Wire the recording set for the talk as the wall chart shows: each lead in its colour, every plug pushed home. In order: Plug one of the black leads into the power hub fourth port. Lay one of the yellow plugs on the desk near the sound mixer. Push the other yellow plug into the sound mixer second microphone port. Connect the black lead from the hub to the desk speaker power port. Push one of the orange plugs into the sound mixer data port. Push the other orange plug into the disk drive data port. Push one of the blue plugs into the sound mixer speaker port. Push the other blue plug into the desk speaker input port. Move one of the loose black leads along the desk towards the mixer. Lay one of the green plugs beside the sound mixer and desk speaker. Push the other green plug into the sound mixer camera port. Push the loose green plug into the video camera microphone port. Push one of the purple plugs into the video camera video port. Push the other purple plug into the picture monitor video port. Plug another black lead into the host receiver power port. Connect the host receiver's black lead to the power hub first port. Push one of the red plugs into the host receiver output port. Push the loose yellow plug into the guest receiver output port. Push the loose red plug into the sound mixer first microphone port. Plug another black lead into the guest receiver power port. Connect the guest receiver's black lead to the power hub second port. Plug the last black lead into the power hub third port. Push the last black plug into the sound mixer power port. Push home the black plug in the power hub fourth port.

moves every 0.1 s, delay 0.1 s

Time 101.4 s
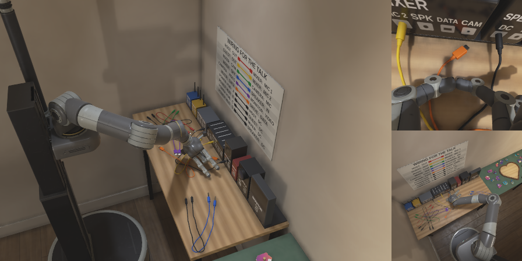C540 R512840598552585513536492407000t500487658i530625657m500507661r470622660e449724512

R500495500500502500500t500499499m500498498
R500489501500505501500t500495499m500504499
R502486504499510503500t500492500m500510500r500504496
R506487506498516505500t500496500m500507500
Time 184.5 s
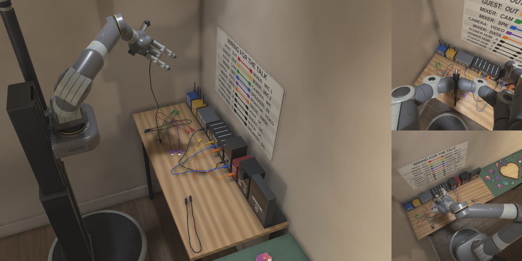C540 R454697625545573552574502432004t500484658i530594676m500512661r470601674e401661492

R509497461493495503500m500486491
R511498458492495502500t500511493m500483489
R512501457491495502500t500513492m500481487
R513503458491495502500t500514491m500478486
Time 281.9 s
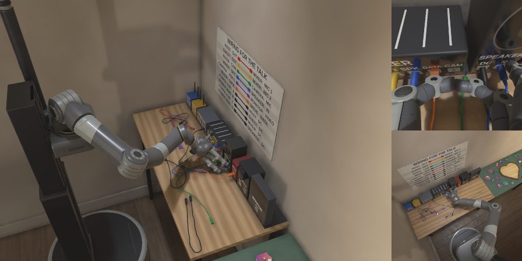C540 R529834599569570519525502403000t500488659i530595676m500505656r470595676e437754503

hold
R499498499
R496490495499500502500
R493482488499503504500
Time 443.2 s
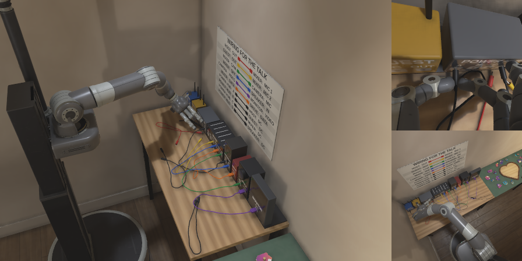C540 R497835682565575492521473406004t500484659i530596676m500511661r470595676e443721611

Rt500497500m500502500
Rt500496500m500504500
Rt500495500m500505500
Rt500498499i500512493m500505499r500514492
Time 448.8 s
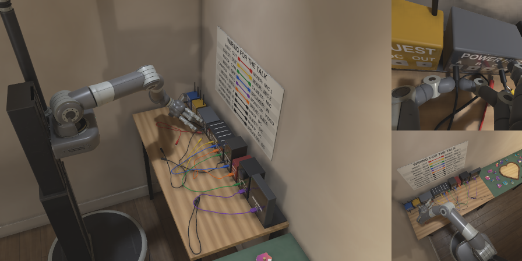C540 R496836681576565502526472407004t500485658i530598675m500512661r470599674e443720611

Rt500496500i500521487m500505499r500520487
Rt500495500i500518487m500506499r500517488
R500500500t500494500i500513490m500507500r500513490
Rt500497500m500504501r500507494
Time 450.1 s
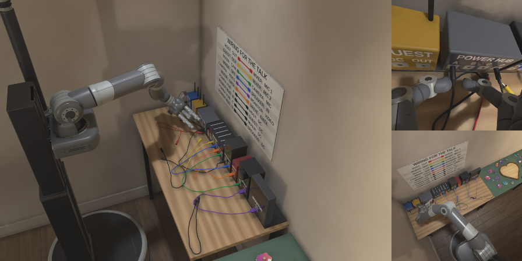C540 R495831680573568497522473406016t500479658i530625657m500518660r470622659e443717610

R493491494500520507500t500502499i500499501m500496498
R492492493501523508500t500502501i500499500m500498500
R493492490502526509500t500503499i500499501m500495498r500502498
R493493489503528509500t500499500i500501499m500500501r500503497
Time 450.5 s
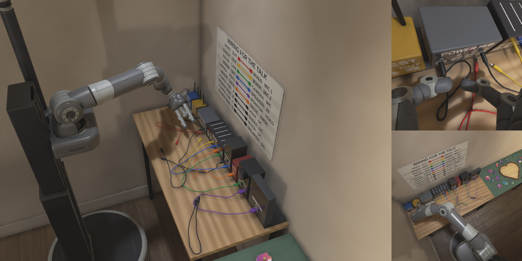C540 R492827676560577477494476403012t500481658i530623659m500516660r470621660e442716612

R492495488503529508500t500500501i500504496r500505496e497510506
R492496487504531506500t500500501i500503497m500502501
R493497486504531505500
R493498485504531504500i500504497r500501499
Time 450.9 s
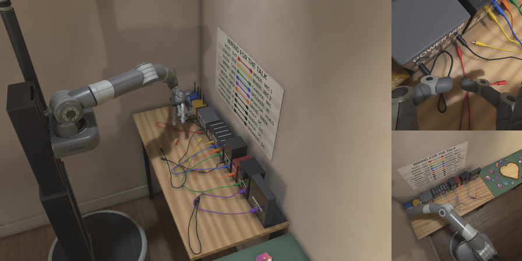C540 R487825669534585459450480416012t500481658i530622659m500516660r470625657e440719614

R493499485503531502500
R494500485503531500500i500502498
R493501485502531499500
R493502484500530498500
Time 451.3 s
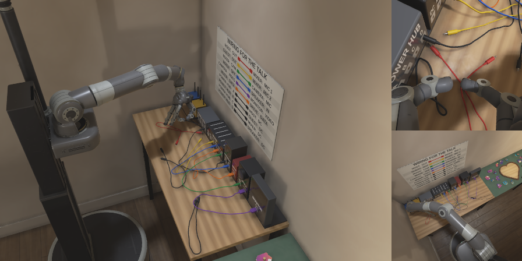C540 R484825663512587453417483447012t500481658i530625656m500516660r470625657e441720614

R494503484499529498500e502510497
R494504485498529498500e504517492
R494505484496529497500e505525493
R493506484494528498500e502528492
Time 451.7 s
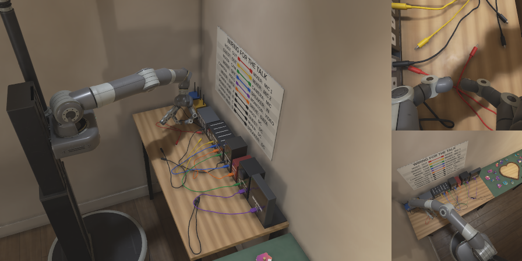C540 R480827656494586449401487489012t500481658i530625657m500516660r470625657e443727611

R494507485494525499500e500528496
R495508487493522499500e495529501
R496508488493520499500e493527504
R496509489494517500500e491524506
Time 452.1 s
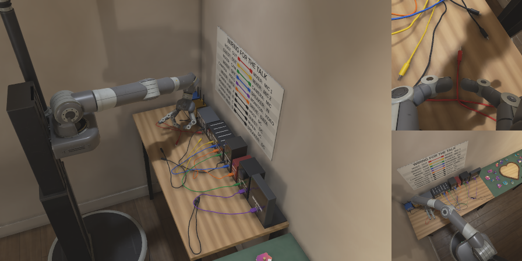C540 R478830650477581447404489526012t500481658i530625657m500516660r470625657e442738610

R496510490495511501500e490523507
R495511491495505501500e489521507
R497508494e494513506
hold
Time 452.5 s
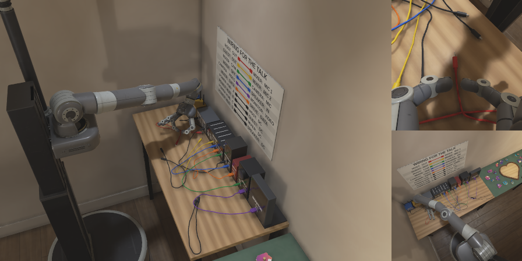C540 R476834646470578445408490537012t500481658i530625657m500516660r470625657e439746612

hold
hold
R496505490498502502500
R492510481496504504500e505510487
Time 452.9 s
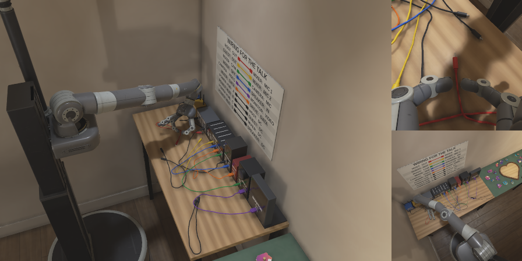C540 R475835644468576444408490538012t500481658i530625657m500516660r470625657e438747612

R493514480496504504500e502514489
R495515486497503502500e497514497
R496514493e494513502
R498510497
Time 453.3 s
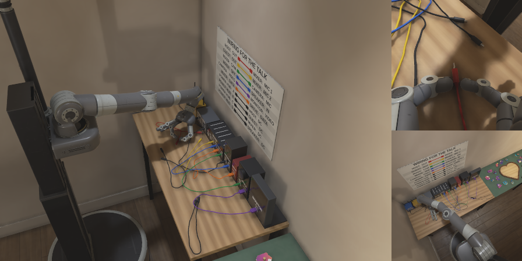C540 R473840638463573442410488543012t500481658i530625657m500516660r470625657e439752609

R499507499
R500503500500500500500
hold
R500501500
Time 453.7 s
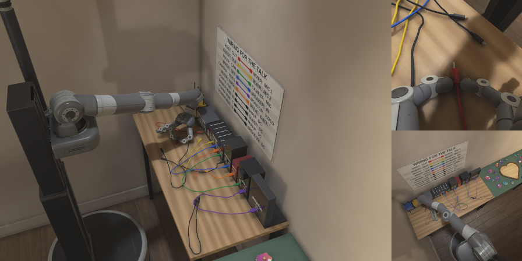C540 R472843638463573442410488543012t500481658i530625657m500516660r470625657e437754611

Rt500504500m500496500
Rt500505500m500495500
Rm500495500
Rt500504500m500495500
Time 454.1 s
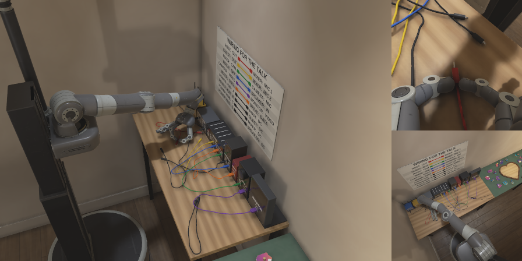C540 R473843638463573442410489543005t500485658i530625657m500513660r470625657e436755611

Rt500502498i500499501m500494497r500499501
Rt500508494i500494505m500485490r500495504
Rt500514490i500493506m500476483r500493506
Rt500516489i500493506m500474481r500493506
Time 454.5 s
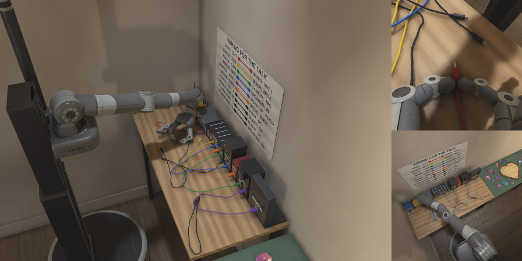C540 R473843638463573442410488543004t500485658i530622659m500512660r470623658e436755611

Rt500517489i500492506m500473482r500492506
Ri500492506r500492506
Ri500492506r500492506
Ri500492505r500492506
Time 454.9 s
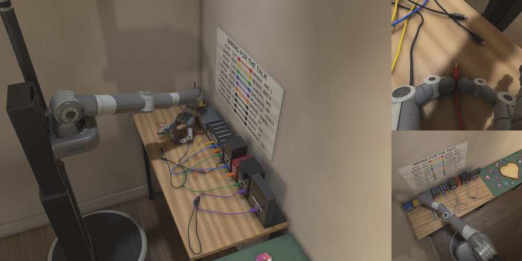C540 R472843638462573443410487543004t500485659i530612667m500512661r470620661e436754611

Ri500492505
hold
R501498499t500518488i500493504r500492506
R501495500500500499500
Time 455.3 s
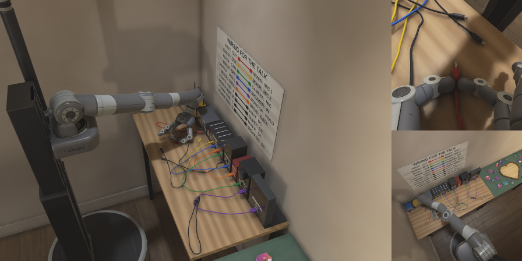C540 R472843638462573443410487543004t500485659i530604672m500512661r470618662e437754611

R501491502502501498500r500492506
R500488505504501497500i500497501r500492505e522484473
R499485509507500496500r500492505e523482469
R498484513510499495500t500515490i500497501m500478486r500492505e522481468
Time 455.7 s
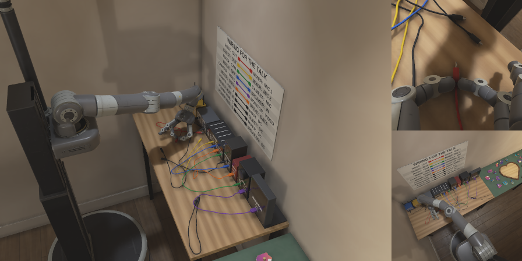C540 R472839640465577446410488543004t500485659i530598675m500512661r470608669e443750603

R497484518513492495500t500511492i500495502m500483489r500492505e518482469
R497486522515484495500t500510494i500495502m500486492r500491504e514486475
R497487526515479496500t500509494m500487493r500495503e508492480
R496489528515476498500t500510493i500499500m500485491r500496501e505499487
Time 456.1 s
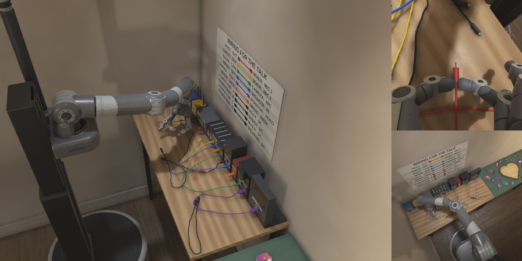C540 R472832649479588458404489524004t500485659i530593677m500512661r470598675e451742591

R497492529513474499500t500512492i500501500m500482489r500497501e501505494
R498493529511473500500t500514491m500480487r500498500
R497494530509472501500t500515490m500477485r500499500
R498495530507471501500t500517488m500475482e495506511
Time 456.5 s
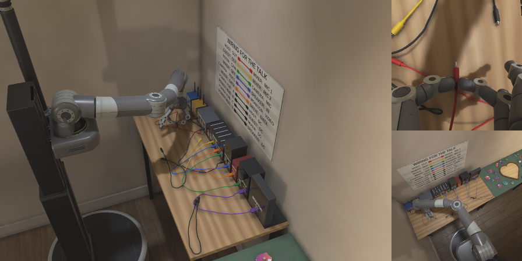C540 R471829662494595470402488481004t500485659i530594677m500512661r470595676e452743588

R498497530505471501500m500474482e492509515
R498498529503472500500e491507519
R499498529501472499500e489504522
R499499529499471498500e487504523
